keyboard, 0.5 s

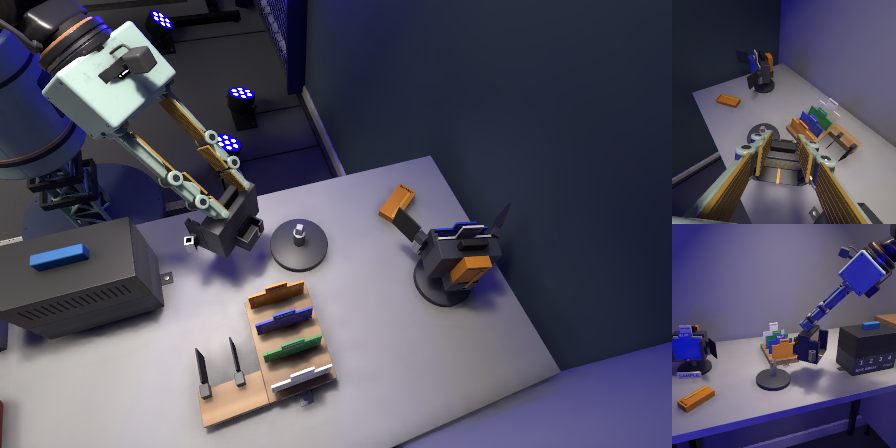R -129 499 339, 60 75 -27, -41 0 -91, 47. Camera 714, 8 86 50, 100 -10 0

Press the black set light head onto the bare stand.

> d20 r4 w4 e13 x9
